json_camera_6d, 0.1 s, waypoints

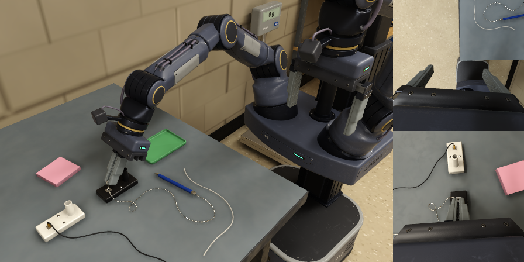R -196 110 779, -38 91 19, -71 -42 57, 3. L 223 -33 610, 1 81 58, -64 -45 63, 110. Camera 585, -1 -81 -58
{"right": {"position": [-0.196, 0.110, 0.779], "rotation": [-0.593, -0.075, -0.802, -0.712, -0.416, 0.565], "gripper": 0.003}, "left": {"position": [0.223, -0.033, 0.610], "rotation": [-0.769, 0.377, -0.516, -0.639, -0.447, 0.626], "gripper": 0.110}}

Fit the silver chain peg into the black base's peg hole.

{"right": {"position": [-0.198, 0.114, 0.780], "rotation": [-0.593, -0.075, -0.801, -0.712, -0.415, 0.566], "gripper": 0.000}, "left": {"position": [0.222, -0.033, 0.610], "rotation": [-0.769, 0.377, -0.516, -0.639, -0.446, 0.627], "gripper": 0.110}}
